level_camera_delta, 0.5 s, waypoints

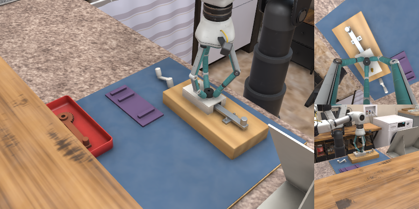R 122 547 696, 0 100 0, -93 0 36, 19, tips 0 -15 199, 14 8 199, -14 8 199. Camera 636, -1 64 76, 100 1 0

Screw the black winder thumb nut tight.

R499500500500413501509t500495500i503502500m497502500
